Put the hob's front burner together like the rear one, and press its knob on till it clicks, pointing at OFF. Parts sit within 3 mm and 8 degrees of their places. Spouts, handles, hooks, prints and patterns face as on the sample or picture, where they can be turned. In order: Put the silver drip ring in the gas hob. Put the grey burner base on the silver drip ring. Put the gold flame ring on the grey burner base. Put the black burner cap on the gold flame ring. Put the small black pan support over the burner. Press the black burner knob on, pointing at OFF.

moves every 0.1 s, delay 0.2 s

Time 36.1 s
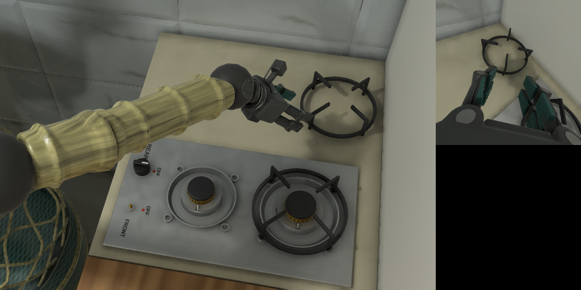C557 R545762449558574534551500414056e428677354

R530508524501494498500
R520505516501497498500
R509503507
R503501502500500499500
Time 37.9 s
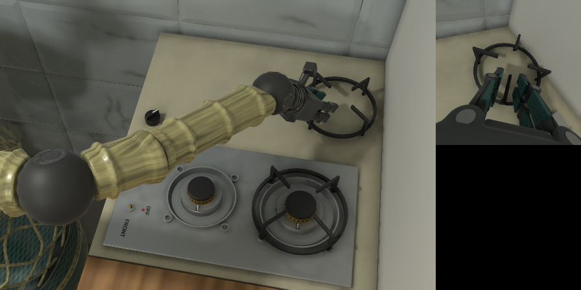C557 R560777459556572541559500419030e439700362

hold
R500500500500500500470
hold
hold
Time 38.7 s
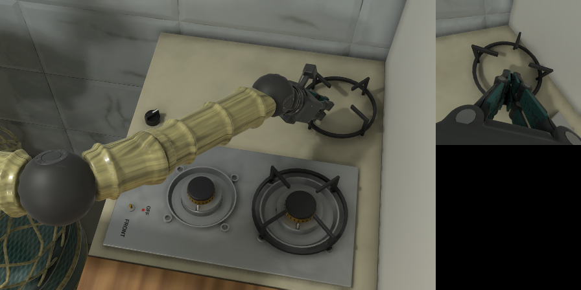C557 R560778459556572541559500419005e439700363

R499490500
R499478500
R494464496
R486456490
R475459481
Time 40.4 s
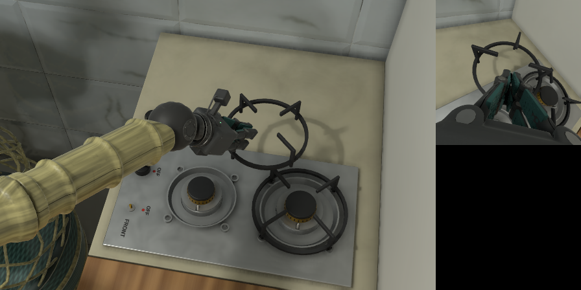C557 R508755421557572540557500418005e398668318

R456501467
R456504467
R458509468
R465521473
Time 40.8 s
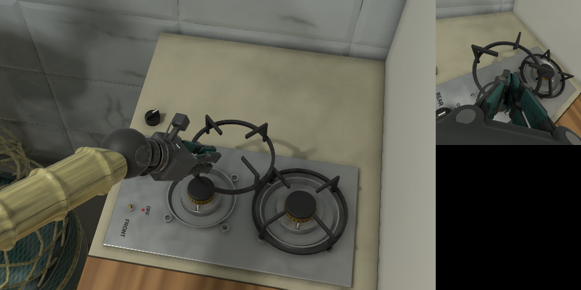C557 R487756405557572540557500418005e380668304

R475531481
R486532490
R495524497500501500500
R499512500
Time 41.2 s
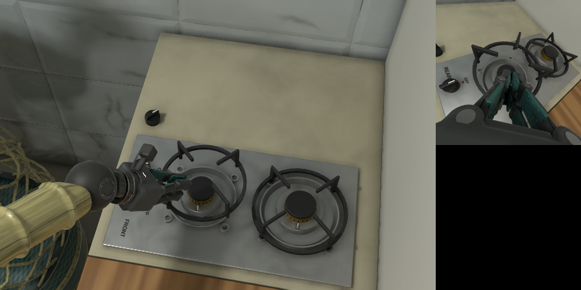C557 R478767398557572540557500418005e371676295

R499503501500500500500
hold
hold
hold
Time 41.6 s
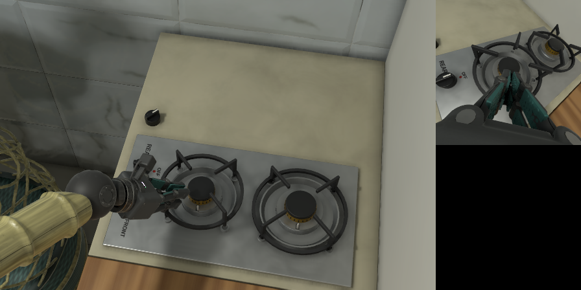C557 R478770398557572539557500418005e372677294

hold
R500501501
R500503502
R500504502
R499504501
R499504501
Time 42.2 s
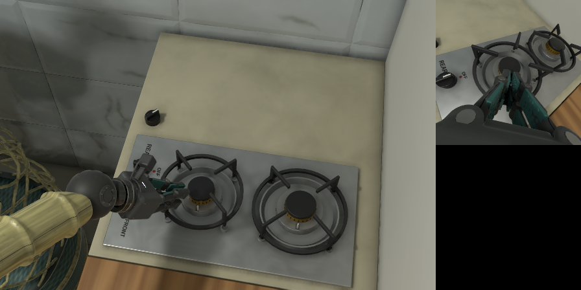C557 R478771399557572539557500418005e374678294

R499504501500500498500
R500504501
R500504500
R500504500501500500500
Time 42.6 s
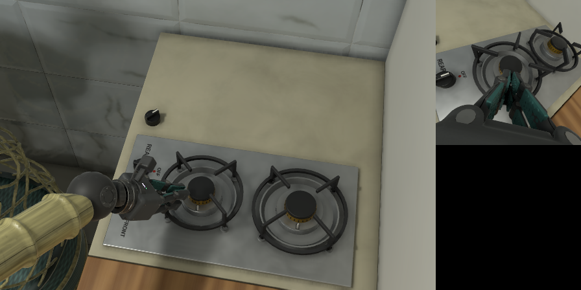C557 R478774399558572539557499418005e374681293

R500504500
R500502500
R500501500500500500520
R499500501
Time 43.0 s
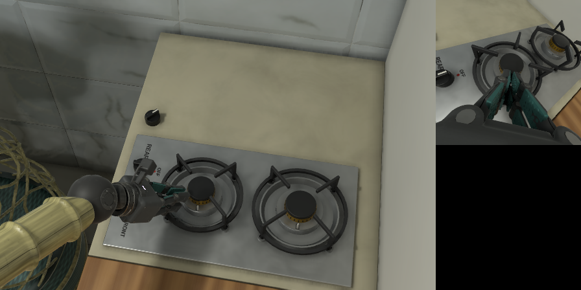C557 R478775399558572539557500418005e375682293

hold
hold
hold
hold
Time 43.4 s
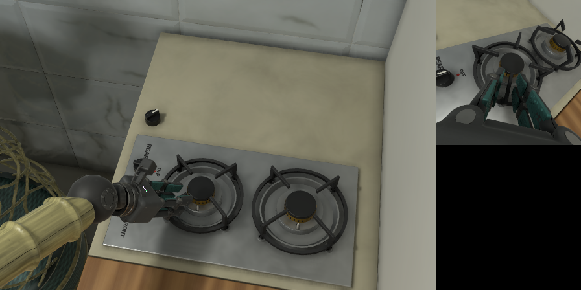C557 R478776399558572539557500418026e375682293

R500490501
R500479501
R499464504
R498457509499499501538
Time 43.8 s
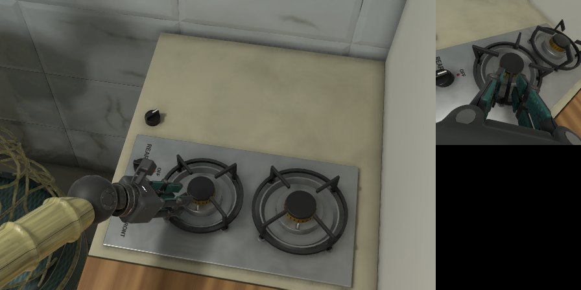C557 R478773399558572539557500418026e373679294

R495463525498498502500e501467519
R491477541497498503500e516473526
R489490551497498504500e526476532
R489496554497497505500e531477537
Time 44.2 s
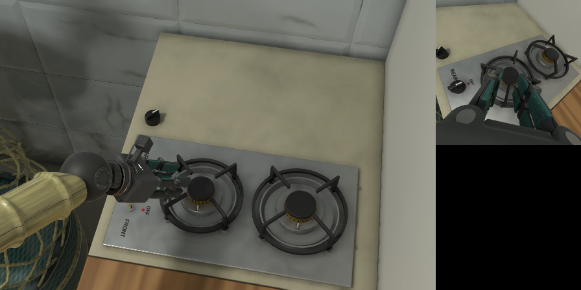C557 R476758406556573539558500419052e374666302

R488500554497497505500e532480539
R488502553497497504500
R488505553497497504500
R488509552496497504500
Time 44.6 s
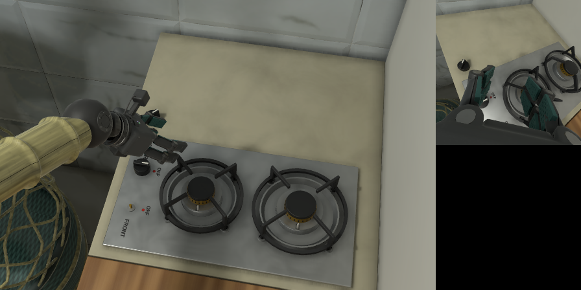C557 R471756429549579537561500421064e387657318

R488517550496497504500
R489523547497497504500
R491528542498497504500
R492530536498498503500
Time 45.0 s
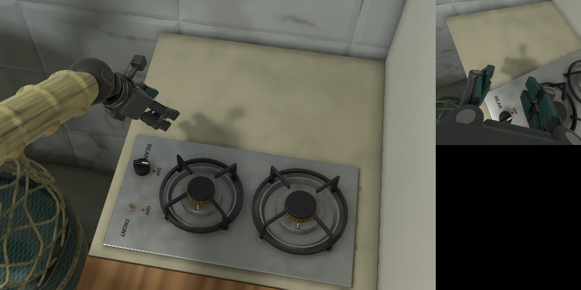C557 R467762451542584534564499423064e402653338

R493524527498499502500
R495516518499499501500
R498507508
R499503501
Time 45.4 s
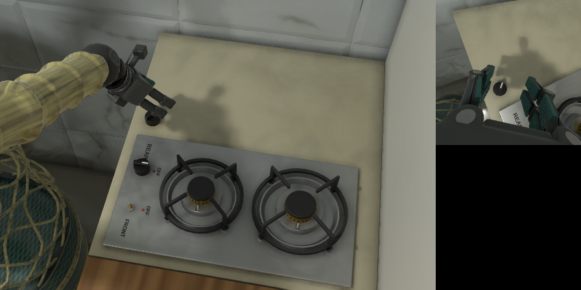C557 R464773465538587532566499425064e413656351

hold
hold
hold
hold
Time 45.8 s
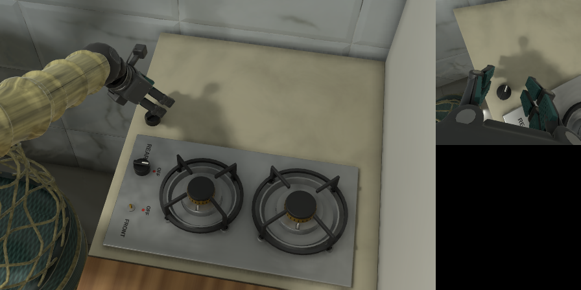C557 R463774466538587533566499425064e414656352

hold
R501504500500503500500
R501509499501506501466
R501513499500506501500
R500513499500504500500
R500511500
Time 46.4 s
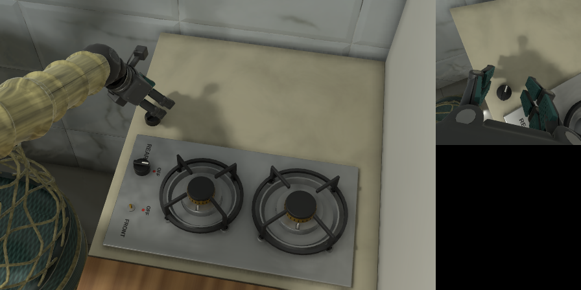C557 R464777465539587531562501422054e416658353

R500510500
R500506500
R500503500
hold
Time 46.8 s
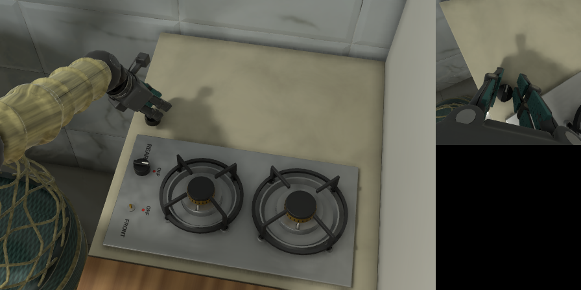C557 R464782465540587530560500420030e418661353

hold
R500500500500500500470
hold
hold
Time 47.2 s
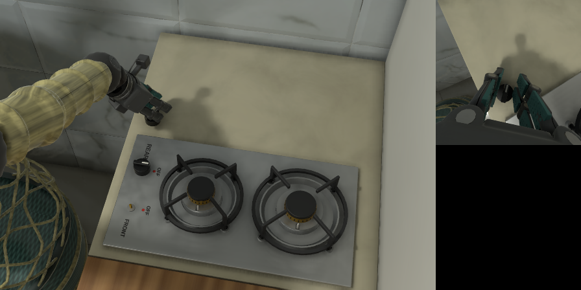C557 R464782465540587530560500420030e418661353

hold
R500499501
R500490500
R500480497500502500500
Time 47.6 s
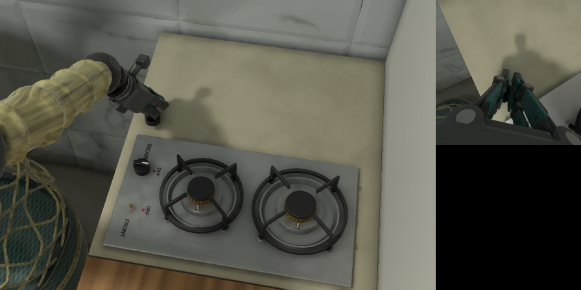C557 R464782465540587530560500420009e418661353

R498470485500507500500
R497468471500513500500
R496477459500517500500
R495490452499518500500
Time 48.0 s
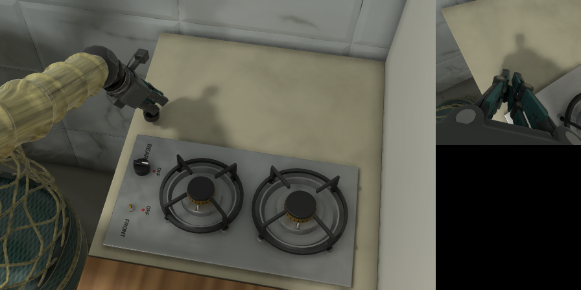C557 R463773461542586528555500416009e409654348

R495497451499519501500
R495499452500519501500
R495500453500519500500
R495501452499519500500
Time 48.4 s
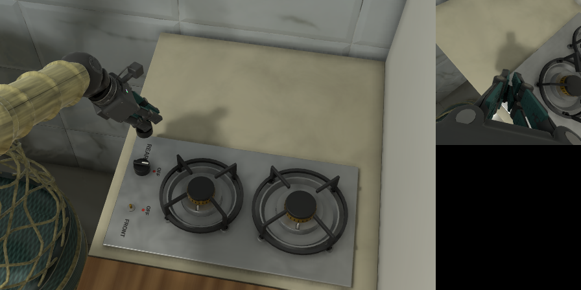C557 R461768441547587516530501405009e399651336

R495501451499519500500
R494501450499519500500
R494503450499518500500
R494506452499516501500
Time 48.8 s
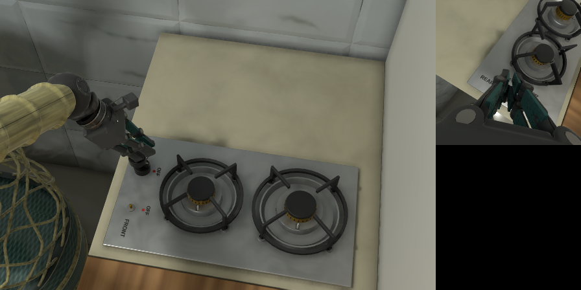C557 R459768420550586503503501400009e389650326

R496509465499512501500
R498511480499507500500
R499508492499503500500
hold
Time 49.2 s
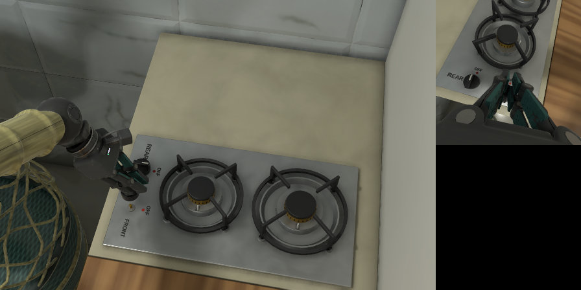C557 R456771403549587492483501401009e384653319

hold
R500500500
hold
hold
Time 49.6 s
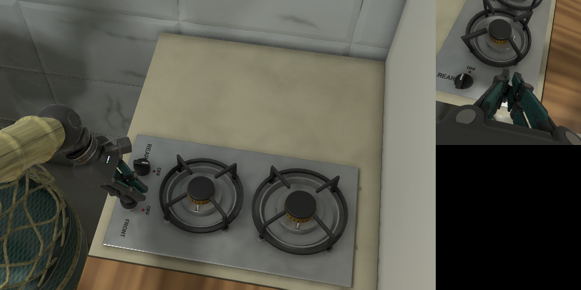C557 R456772401549587491482500402009e384653319

hold
R500501501
R500503501
R500505501
R499505501
R499505500
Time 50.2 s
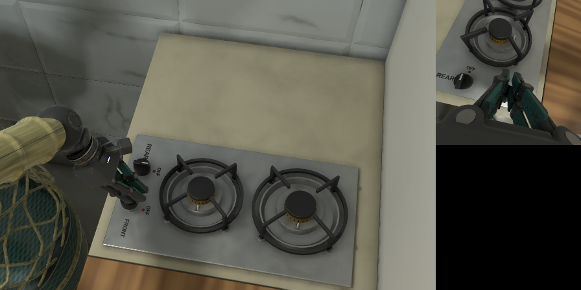C557 R456773402549587491482500402009e385654319

R500505500
R500505500
R500505501
R500505501
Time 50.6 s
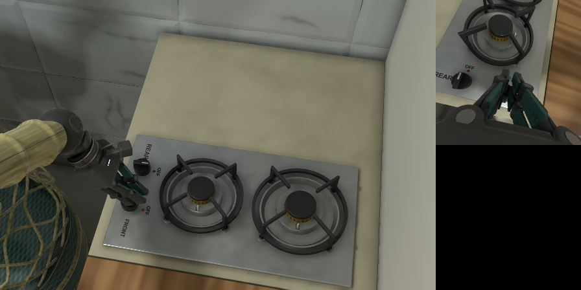C557 R456776402549587491482500402009e386655319

R500505500
R500505500
R499505500
R500505500
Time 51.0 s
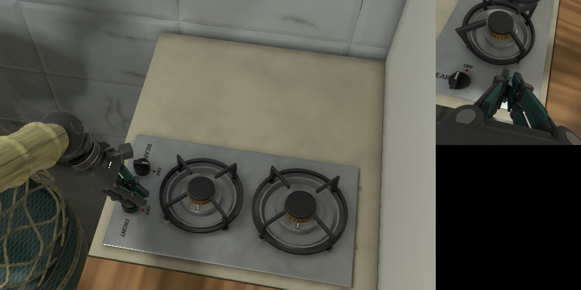C557 R456778402549587491482500402009e388656319

R500505501
R500505501
R501508500
R501510500
